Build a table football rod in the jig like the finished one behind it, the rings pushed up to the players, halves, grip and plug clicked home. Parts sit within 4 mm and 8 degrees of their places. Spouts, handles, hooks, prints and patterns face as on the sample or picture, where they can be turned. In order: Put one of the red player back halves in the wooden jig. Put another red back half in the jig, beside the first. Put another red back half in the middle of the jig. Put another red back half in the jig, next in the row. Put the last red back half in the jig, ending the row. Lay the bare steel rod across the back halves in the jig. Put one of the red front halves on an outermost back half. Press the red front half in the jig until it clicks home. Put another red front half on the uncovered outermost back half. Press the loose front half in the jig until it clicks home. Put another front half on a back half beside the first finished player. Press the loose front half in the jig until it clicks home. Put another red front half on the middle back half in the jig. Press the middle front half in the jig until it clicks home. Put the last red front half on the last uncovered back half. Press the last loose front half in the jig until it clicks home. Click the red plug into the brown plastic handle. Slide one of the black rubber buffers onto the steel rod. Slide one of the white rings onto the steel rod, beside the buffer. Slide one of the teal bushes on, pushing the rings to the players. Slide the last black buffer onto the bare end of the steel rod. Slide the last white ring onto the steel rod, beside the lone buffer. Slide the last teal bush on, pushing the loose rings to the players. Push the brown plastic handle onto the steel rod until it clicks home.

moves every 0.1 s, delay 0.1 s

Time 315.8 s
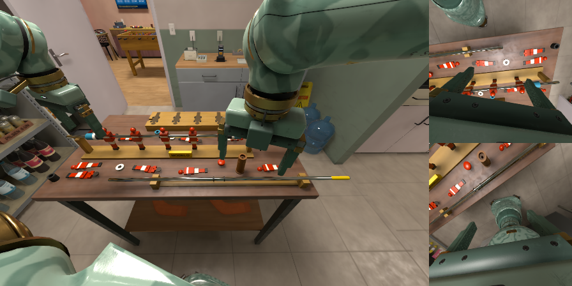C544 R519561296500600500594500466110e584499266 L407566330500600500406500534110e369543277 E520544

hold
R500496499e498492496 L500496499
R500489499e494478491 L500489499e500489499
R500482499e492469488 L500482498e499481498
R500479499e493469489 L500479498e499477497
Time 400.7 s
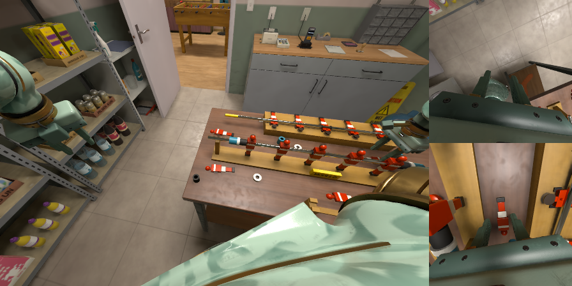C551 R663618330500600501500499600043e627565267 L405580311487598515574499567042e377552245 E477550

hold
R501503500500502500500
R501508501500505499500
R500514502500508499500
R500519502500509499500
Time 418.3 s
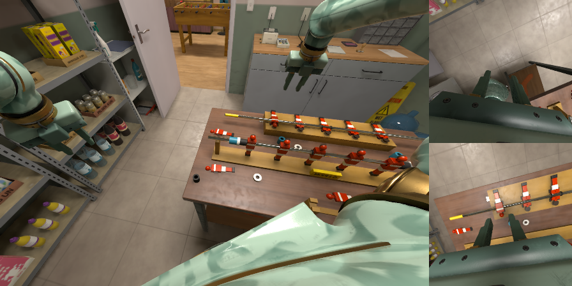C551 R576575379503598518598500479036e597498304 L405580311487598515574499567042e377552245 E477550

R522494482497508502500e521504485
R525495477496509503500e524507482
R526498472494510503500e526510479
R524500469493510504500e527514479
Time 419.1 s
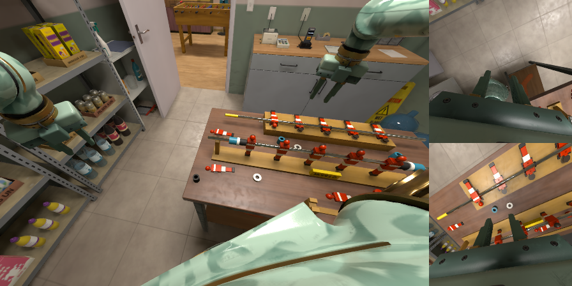C551 R593574358496600503590505456036e617508289 L404580311487598515574499567042e377553245 E477550

R493513472491501505500e517538491
R486513476492498504500e512540497
R480511481494494503500e506539504
R476508487496492501500e501538510
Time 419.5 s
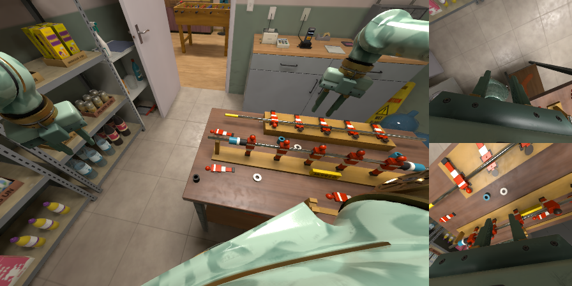C551 R591580347488599491588507454036e625523284 L404580311487598515574499567042e377553245 E477550

R473504493498490500500e496535515
R471501498500489499500e492533519
R472498501502489497500e489527521
R473493504505489497500e487520520
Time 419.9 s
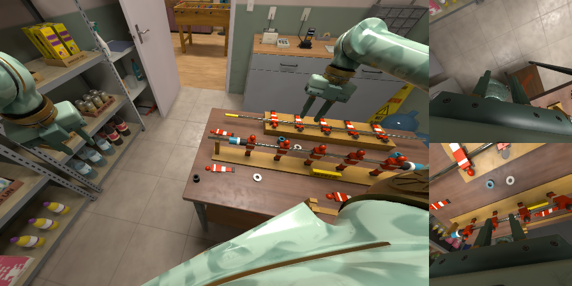C551 R580582343489598486594506467036e624539290 L404580311487598515574499567042e377553245 E477550

R474490507506489497500e487513519
R477490507506490496500
R480490507506492496500
R484491505506494497500
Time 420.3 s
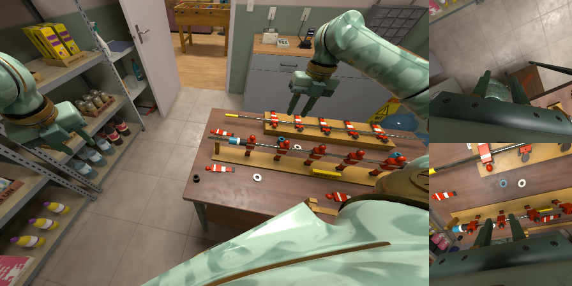C551 R569579346496600493598502482036e618545299 L404581311487598515574499567042e377553245 E477550

R489492504505495498500
R494494502
R497497501501499500500
hold
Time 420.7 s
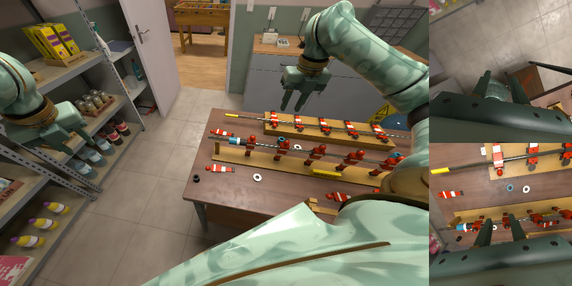C551 R564576348500600500599500490036e614547303 L404581311487598515574499567042e377553245 E477550

hold
hold
B499498499
B497494497
B495490494
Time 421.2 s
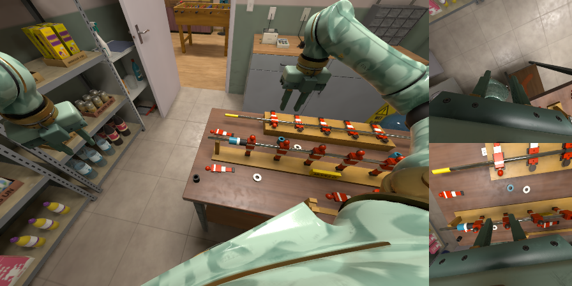C551 R563576348500600500599500490036e614547303 L404581311487598515574499567042e378553245 E477550

B493485492
B491479489
B488474487
B486471485
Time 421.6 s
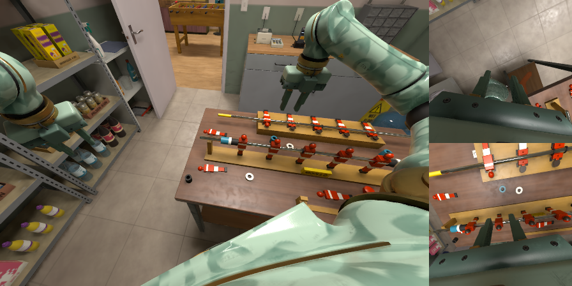C551 R564576348500600500599500490036e614547303 L405581311487598515574499567042e378553245 E477550

B484467483
B483464481
B481461479
B480459478
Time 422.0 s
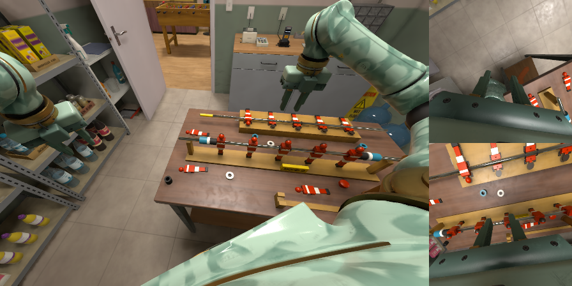C551 R564576348500600500599500490036e614547303 L405581311487598515574499567042e378553245 E477550

B479457478
B479456477
B478455476
B478455477
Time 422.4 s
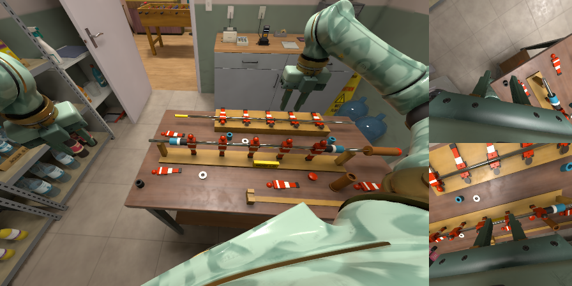C551 R563576348500600500599500490036e614547303 L405581311487598515574499567042e377553245 E477550

B479456477
B479457477
B480459479
B481461480
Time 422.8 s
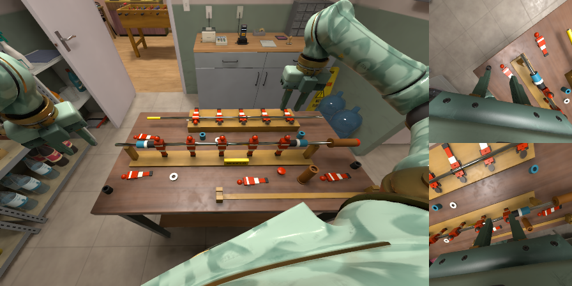C551 R563576348500600500599500490036e614547303 L404580311487598515574500567042e377553245 E477550

B483464481
B484467482
B487471485
B489475487
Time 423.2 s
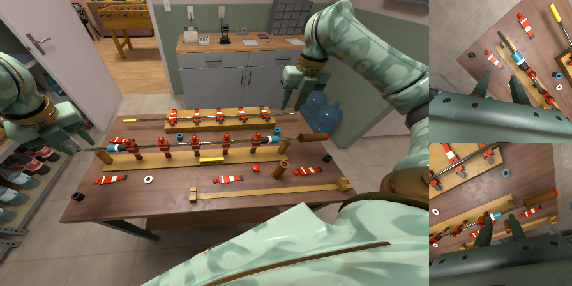C551 R563576348500600500599500490036e614547303 L404580311487598515574500567042e377553245 E477550

B490480490
B492485492
B495490494
B498495497
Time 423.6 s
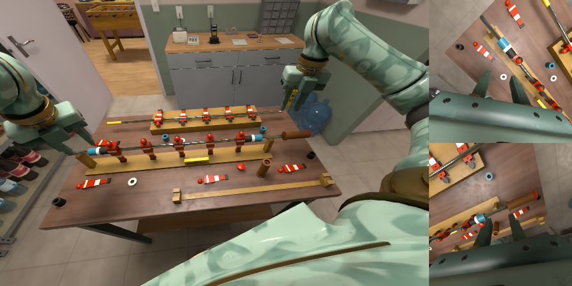C551 R563576348500600500599500490036e614547303 L404581311487598515574500567042e377553245 E477550

hold
hold
hold
hold
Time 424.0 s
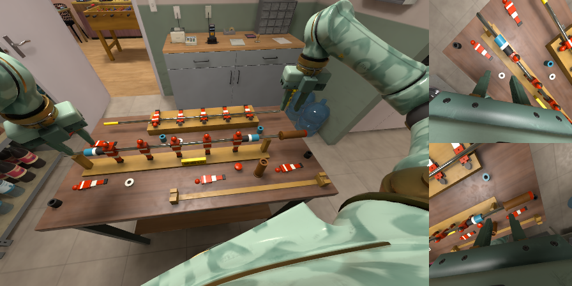C551 R563576348500600500599500490036e614547303 L405581311487598515574499567042e377553245 E477550

hold
hold
R499500499500499500508
R498500498500496500500
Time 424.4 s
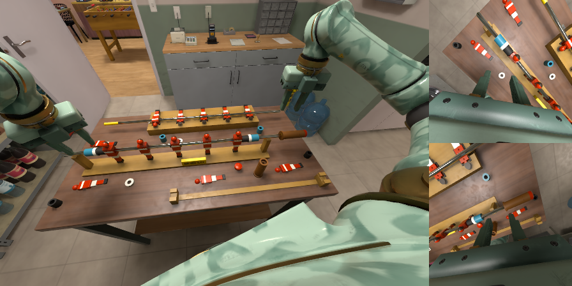C551 R563576348500600500599500490036e614547303 L404581311487598515574499567042e377553245 E477550

R496501497500492500500
R493502496500488500500e498499502
R491502494500485499500e499496502
R490502493500482499500e498497503
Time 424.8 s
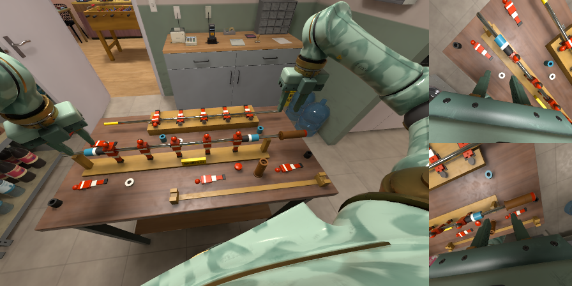C551 R562577347500600500600500501044e613547304 L404581311487598515574499567042e377553245 E477550

R490503493500481500500
R490503494500481500500
R489503493500481499500e495500505
R489503493500481499500e495499505
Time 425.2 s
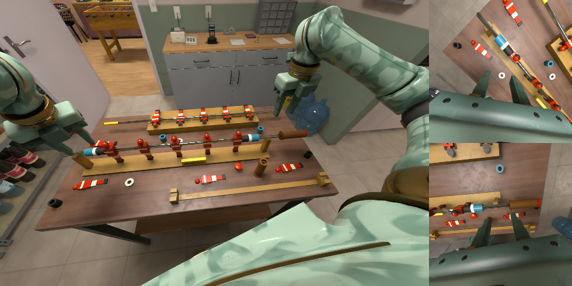C551 R557578345501600500596499528044e612547305 L404580311487598515574499567042e377553245 E477550

R489503493500481499500
R489503493499481500500
R489503493499481500500e496500504
R490503493500481499500
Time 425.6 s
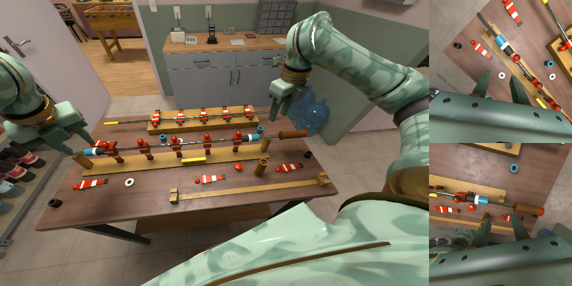C551 R552579342502600500584498554044e610548307 L404581311487598515574499567042e377553245 E477550

R490502493500481499500
R489503493499481499500e494500506
R489503493499481499500e494499506
R489503493499481500500e494499505
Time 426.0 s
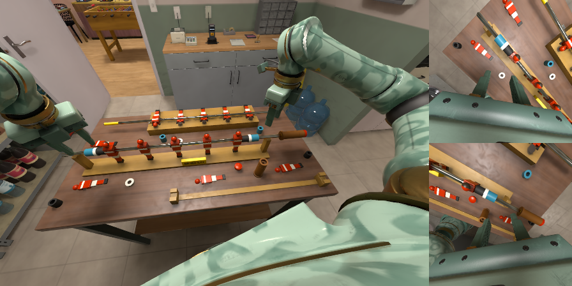C551 R548581339504600500565497576044e608548309 L404581311487598515574499567042e377553245 E477550

R489503493499481500500e494500505
R490503493499481499500
R490503493499481499500
R489503494499481499500e493500506
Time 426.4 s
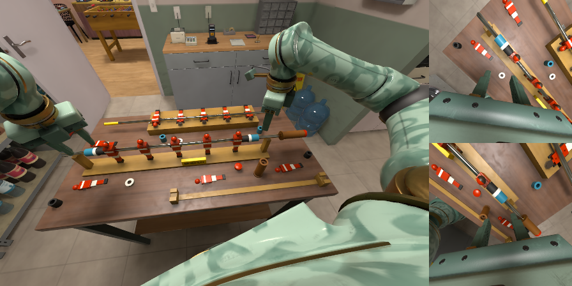C551 R543582336505600500541498591044e605548312 L404581311487598515574499567042e377553245 E477550

R489503493499481500500
R489502493499481500500
R489503493499481499500e493500506
R490503494499481499500e492499506
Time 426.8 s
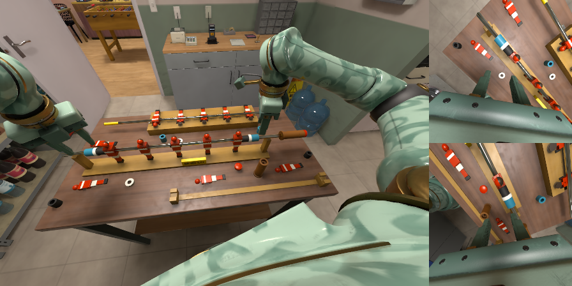C551 R538584334506600500513499599044e602549314 L404581311487598515574499567042e377553245 E477550

R490503493499481499500e491502506
R490503492499481499500e491500506
R489503493499481499500e492499506
R489503494499481500500e492500505
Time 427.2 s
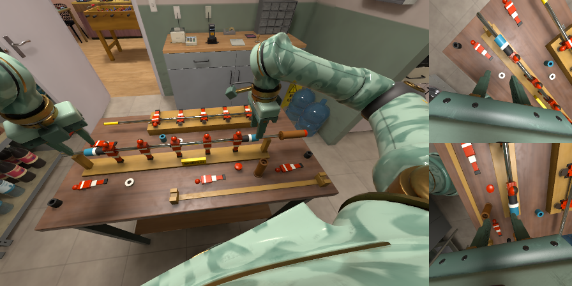C551 R534585331507600500488501599044e598548317 L405581311487598515574499567042e377553245 E477550

R489503493499482500500e491499505
R489503493499481499500
R490503493498481499500
R490503493498481499500e490500506
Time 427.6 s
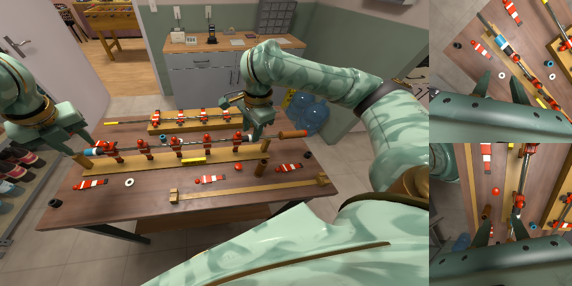C551 R529587328508600501457502590044e594548320 L404581311487598515574499567042e377553245 E477550

R490503494499481499500e490499506
R489503493499481499500
R489503493498481499500
R489503493498481499500e489500505
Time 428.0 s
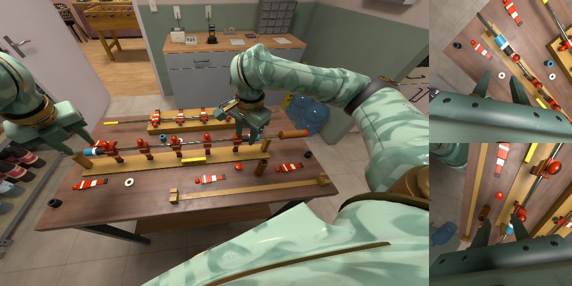C551 R524588325510599501433506574044e589549322 L405580311487598515574499567042e377553245 E477550

R489503493498482500500e490499504
R490503493498481500500
R490503493498481499500
R489503494498481499500e487499505
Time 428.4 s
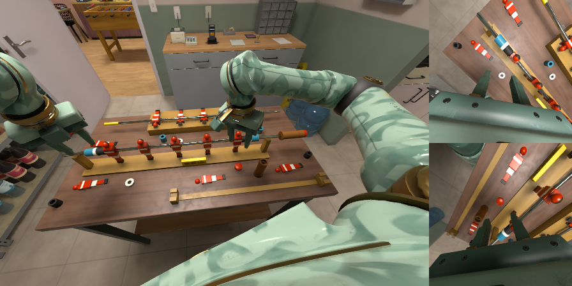C551 R519590323511599501415508552044e584550324 L404581311487598515574499567042e377553245 E477550

R489503493498481499500
R490502493498482499500
R490502493498481499500e488500504
R490503494498481499500e488500504
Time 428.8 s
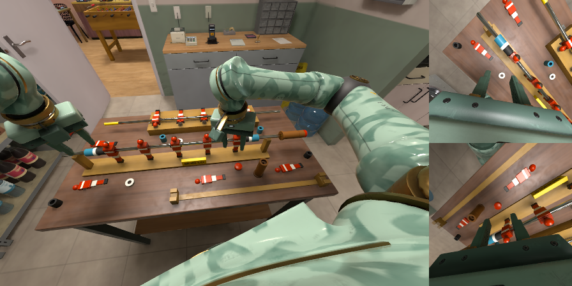C551 R515592320512599501404511526044e579550326 L404581311487598515574499567042e377553245 E477550

R490504494498481499500
R490504494498481499500
R491504494498482500500e489501502
R491505494498482500500
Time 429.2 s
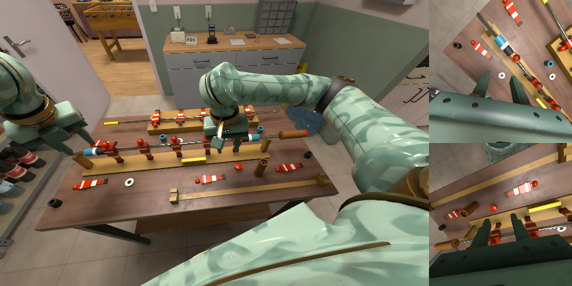C551 R510593317514599502401514497044e573551327 L405581311487598515574499567042e377553245 E477550

R492505494498481499500
R492505495497481499500e490502501
R493506496497481499500e491501501
R493506495498481499500e492506501
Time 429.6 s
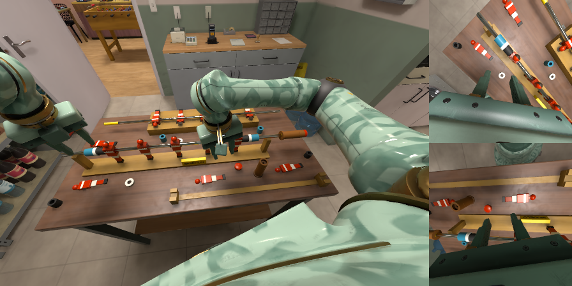C551 R507596315514599502406514469044e569552328 L404581311487598515574499567042e377553245 E477550

R494507495498481499500
R494507496498481499500e492505500
R495508496497481499500e493504500
R495508497497481499500e494508499
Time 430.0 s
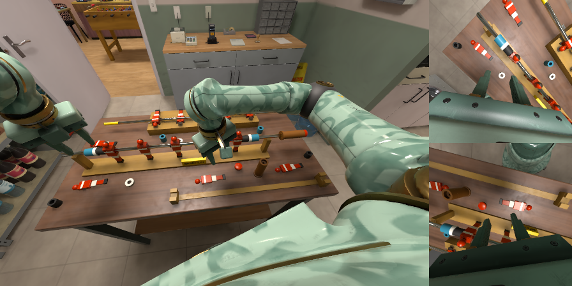C551 R504599313515599503419514443044e565555328 L405580311487598515574499567042e377553245 E477550

R495508497497482499500
R496508497497481499500e495507499
R496509497497481499500e496506499
R497509497498482499500
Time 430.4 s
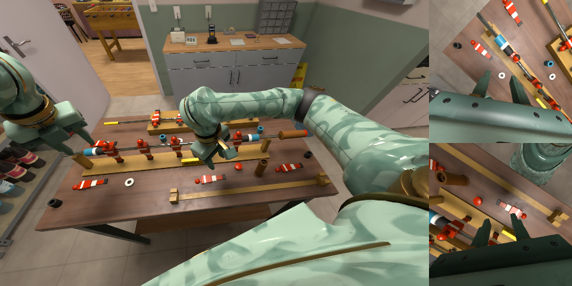C551 R502602312516599503439512422044e562558328 L405580311487598515574499567042e377553245 E477550

R497510498498482499500
R498510498497481499500e497509497
R498511498497481499500e498508498
R498511498497481499500
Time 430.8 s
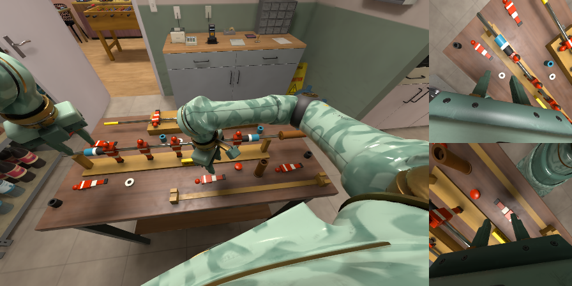C551 R500607312517598503463510407044e560562327 L404581311487598515574499567042e377553245 E477550

R499512498497481499500
R500512500497481499500e500509496
R500512499496482499500e501507497
R500511500497483499500e500510496
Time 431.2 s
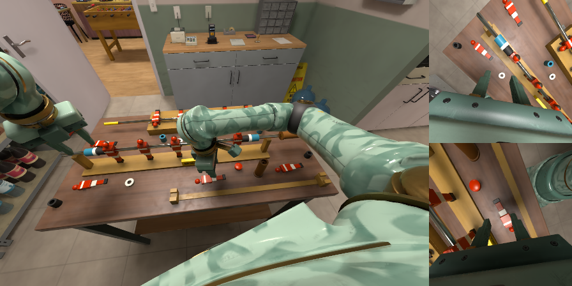C551 R500612311518598504492505401044e560566325 L404581311487598515574499567042e377553245 E477550

R500511499497484499500
R501508499498487499500
R501506499499491500500
R500503500500495500500
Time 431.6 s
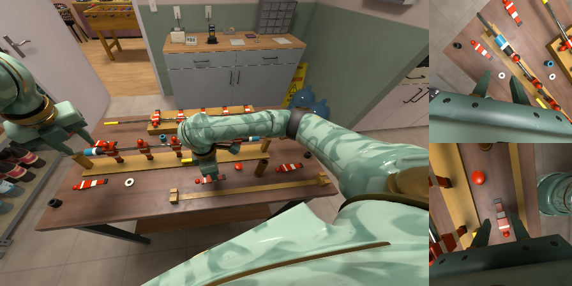C551 R500617311519598504515501401044e560571324 L405581311487598515574499567042e377553245 E477550

hold
R500499500
hold
hold
hold
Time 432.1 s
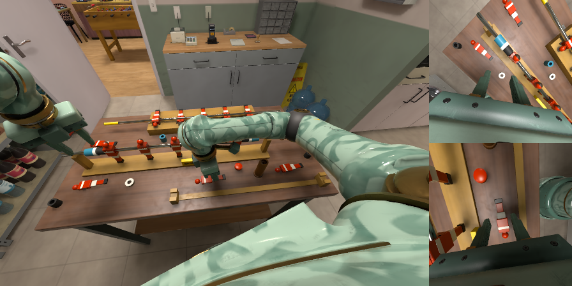C551 R500617311519598504519501402044e560572323 L404580311487598515574499567042e377553245 E477550

hold
R499500500
hold
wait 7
R503509500499501500500
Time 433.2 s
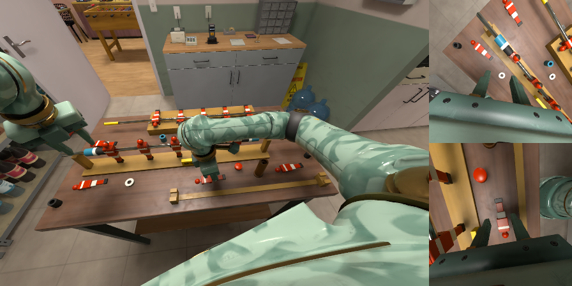C551 R499617311519598504519501402044e559572323 L405581311487598515574499567042e377553245 E477550

R505519500499503500500
R505525500
R503525500501502500500
R501519500
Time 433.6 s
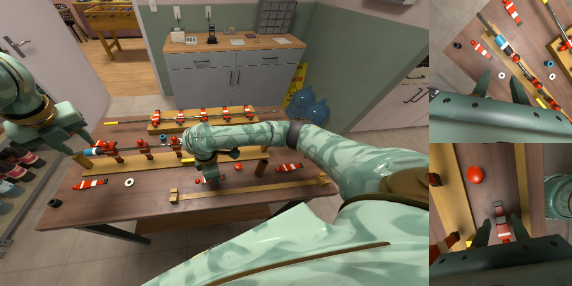C551 R501626311519598503516500401044e561577320 L404581311487598515574499567042e377553245 E477550

R500511500500500500500
R500505500
hold
R500500499
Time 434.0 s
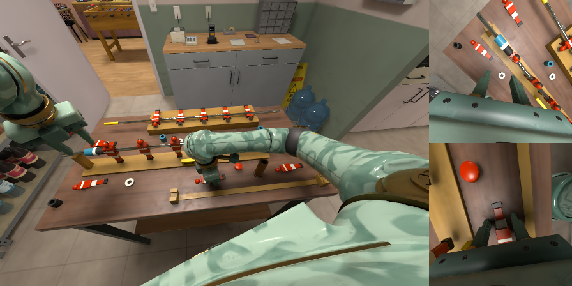C551 R501630312520598503516500401044e562582317 L404580311487598515574499567042e377553245 E477550

R500500499500500500471
hold
hold
hold
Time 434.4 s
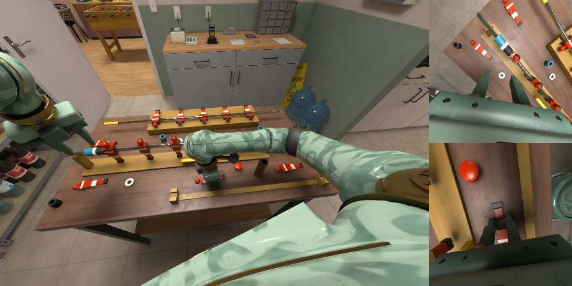C551 R501630312520598503515500401022e562582317 L405581311487598515574499567042e377553245 E477550

hold
R500499500500500500490
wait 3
R501491499501502500500
R501482500501504500500
R500477500502509501500
R500475500503515501500
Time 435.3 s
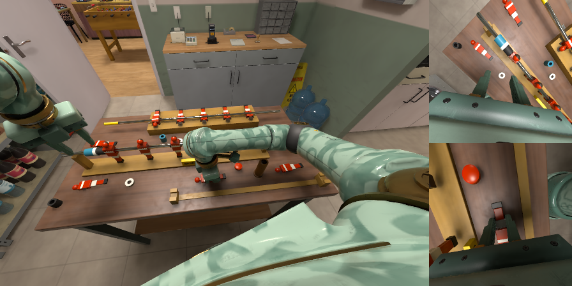C551 R501627312519598503513501401022e562579319 L404580311487598515574499567042e377553245 E477550

R500475500504518501500
R500475500504518501500
R500475500503518501500
R500475500503518502500
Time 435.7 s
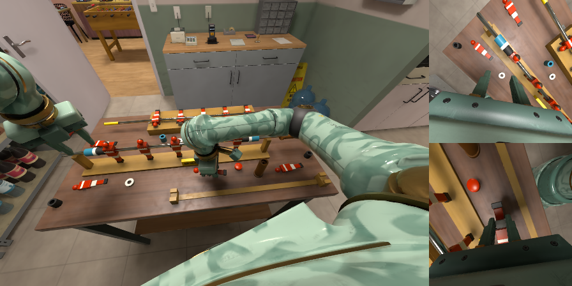C551 R501616312518598504488507401022e561568325 L404581311487598515574499567042e377553245 E477550

R500475500504519502500
R500475500504519501500
R501475500503519501500
R501475501503518502500
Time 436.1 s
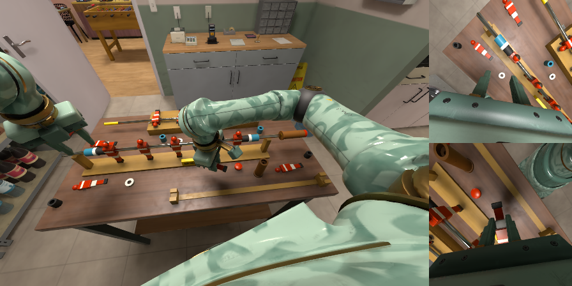C551 R501605312517598505461511409022e561556329 L404581311487598515574499567042e377553245 E477550

R501477502504518502500
R502479504504518502500
R503481505503519502500
R504483507503519502500
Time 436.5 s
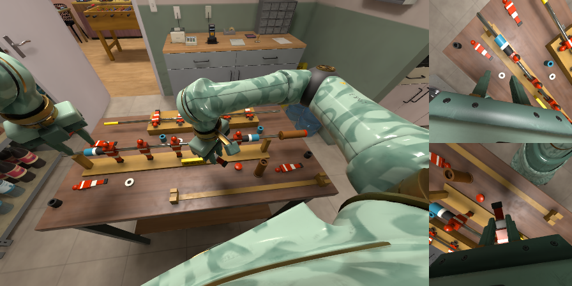C551 R501595313515599506437514423022e562545330 L404581311487598515574499567042e377553245 E477550

R505485509503518501500e509486500
R506486511503518501500e509488499
R507488512503518502500
R508490513504518502500
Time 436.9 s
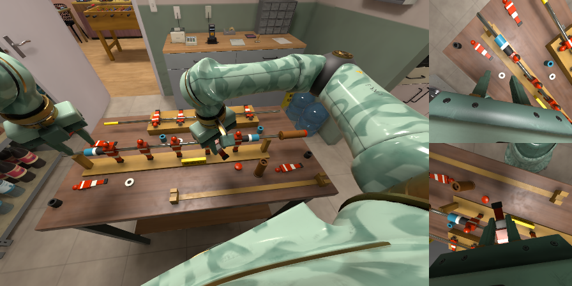C551 R503589317514599506418515445022e566538330 L404581311487598515574499567042e377553245 E477550

R510492515504519502500
R510494517503519502500
R511496520503519502500
R512497520503518502500
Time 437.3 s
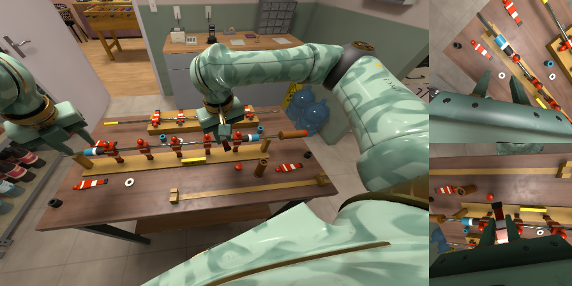C551 R507585323513599507406514470022e572534329 L404581311487598515574499567042e377553245 E477550

R512498520503518502500
R513498521504519503500
R513498522504519503500
R512498522503518502500
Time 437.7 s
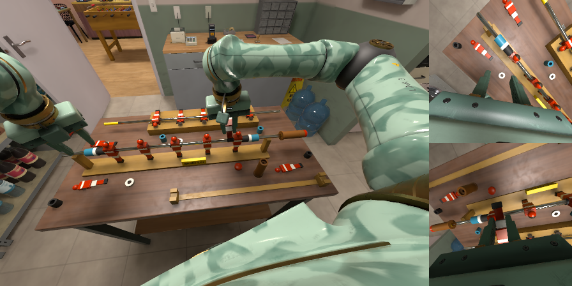C551 R513585332511599508401512498022e579533327 L404581311487598515574499567042e377553245 E477550

R512499521503518502500
R512499521503519503500
R513498521503519503500
R513498522503518502500
